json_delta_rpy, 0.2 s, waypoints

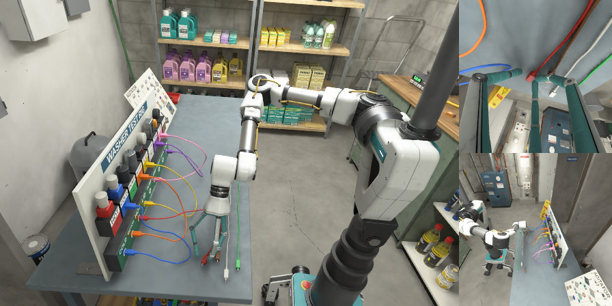R 496 143 18, 2 52 -85, -99 14 6, 21, tips 0 -40 199, 5 2 198, -5 2 198. Base. Camera 395 642 783, 10 -81 -57, -99 -16 6

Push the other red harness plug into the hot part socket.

{"arm": {"position": {"x": 0.0, "y": -0.4, "z": -4.4}, "rotation": {"roll": 0.0, "pitch": -0.2, "yaw": -3.3}, "grip": 0.09, "thumb": {"thumb_x": 0.0, "thumb_y": 4.9, "thumb_z": 0.0}, "index": {"index_x": -2.4, "index_y": -0.4, "index_z": 1.1}, "middle": {"middle_x": 2.4, "middle_y": -0.4, "middle_z": 1.1}}}
